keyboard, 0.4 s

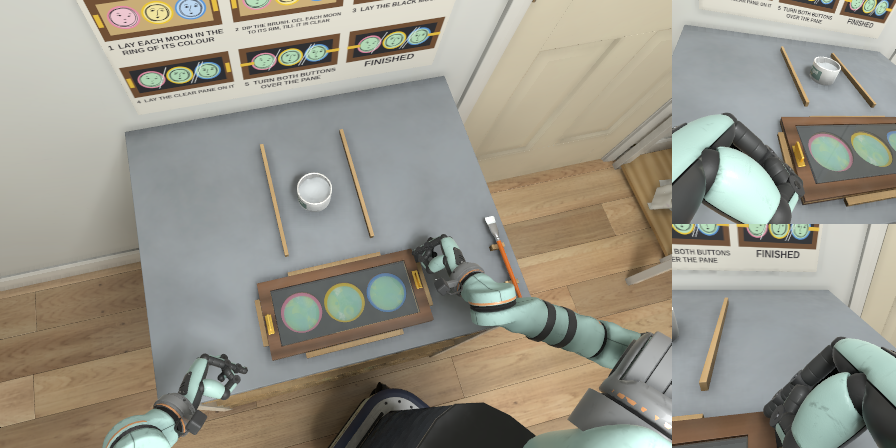R 220 939 305, -63 75 18, 27 0 96, 0, tips 18 37 68, 15 38 104, 5 37 62. L -102 868 69, 80 58 11, 32 -27 -91, 0, tips 21 -39 71, 14 -42 105, 5 -37 66. Base. Camera 980, 6 93 36, 100 -6 0

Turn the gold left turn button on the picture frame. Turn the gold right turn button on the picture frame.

R> d5 r5 s9 i1 j2 L> d4 f9 w18 i3 q5 j2 thumb -2 2 -1 index -1 1 0 middle 1 1 -4
